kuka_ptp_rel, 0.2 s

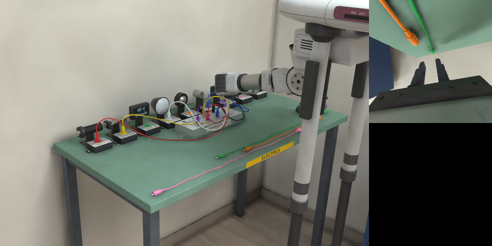R joints -7 76 105 121 -33 -39 133, 459 -508 58, 1 -82 -57, 100 1 0, 26. Torso joints 666. Base. Camera -554 1283 732, 68 -63 -37, -67 -74 1

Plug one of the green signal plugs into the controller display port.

PTP_REL {A1 2.32, A2 -0.87, A3 0.07, A4 -3.30, A5 0.39, A6 0.99, A7 0.20}
